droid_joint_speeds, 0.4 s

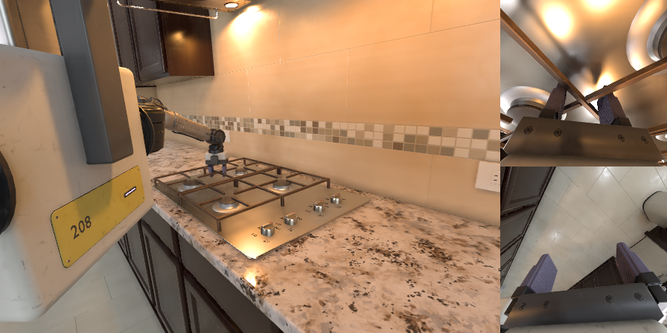R joints 52 99 -36 120 -76 101 -155, 322 -501 1180, 0 0 -100, 0 -100 0, 94. L joints 78 116 -107 75 -77 65 -140, 90 816 949, 0 0 -100, 100 -8 0, 49. Torso joints 377. Base. Camera 324 -352 1289, -7 96 -26, 100 6 -6

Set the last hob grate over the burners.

[0.00, 0.00, 0.00, 0.00, 0.00, 0.00, -0.01, 0.00, 0.00, 0.00, 0.00, 0.01, 0.00, 0.00, 0.01, 0.26, -0.001, 0.000, 0.000, 0.000]
